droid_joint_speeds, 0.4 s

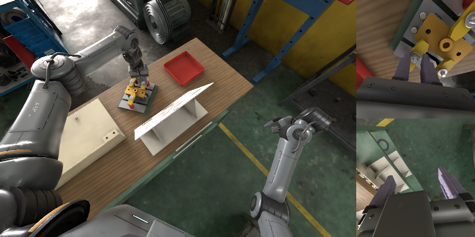R joints 25 12 -1 87 28 -115 17, 542 -360 126, 0 0 -100, -74 -67 0, 94. L joints 80 37 -96 50 -75 2 133, 599 397 100, 0 0 -100, -49 87 0, 25. Torso joints 569. Base. Camera 212 20 776, 34 13 -93, 37 -93 0

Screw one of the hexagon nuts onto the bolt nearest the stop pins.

[0.00, 0.00, 0.00, 0.00, 0.00, 0.00, 0.00, 0.00, 0.00, -0.01, 0.00, 0.00, 0.00, 0.00, 0.00, 1.00, 0.000, 0.000, 0.000, 0.000]
